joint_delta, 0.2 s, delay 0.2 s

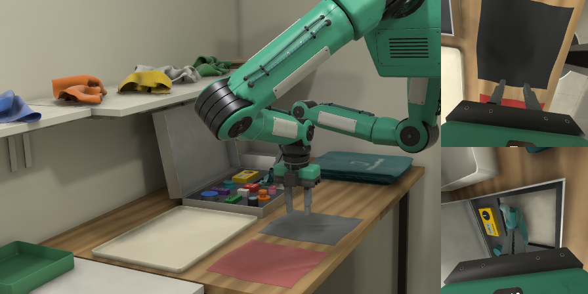R joints 3 -1 10 96 5 -71 78, 573 -303 77, 47 2 -88, -88 -2 -47, 2. L joints 49 34 -104 115 41 -70 0, 332 91 74, 1 -8 -100, -100 4 -1, 40. Torso joints 843. Base. Camera -279 1518 585, 50 -84 -21, -87 -50 -4

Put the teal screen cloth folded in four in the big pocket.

R497499501501500503500498 B500500500
